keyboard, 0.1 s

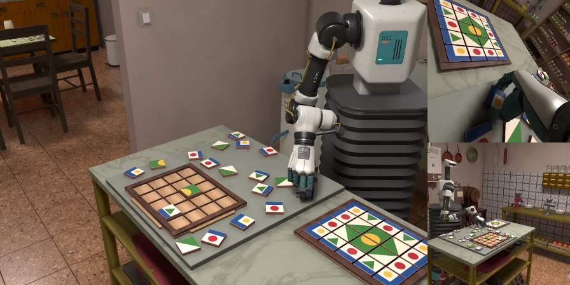R 257 720 1102, 0 100 0, -23 0 -97, 48, tips 15 15 124, 24 78 125, 6 77 125, -10 40 66, -21 39 59. Base. Camera 751, -1 45 90, 100 3 0

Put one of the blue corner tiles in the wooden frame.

> r2 x16 thumb 1 1 0 index 0 -1 0 middle 0 -2 0
